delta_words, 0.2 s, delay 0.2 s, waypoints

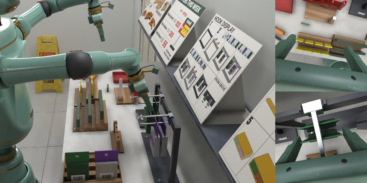R 70 636 1223, 41 91 6, 14 0 -99, 93. L -163 493 1684, 25 97 3, 14 0 -99, 110. Base. Camera 856, 2 43 90, 100 -4 0

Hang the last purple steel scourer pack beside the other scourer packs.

R left 20 up 30 tipaway 0 L up 1 tipaway 0
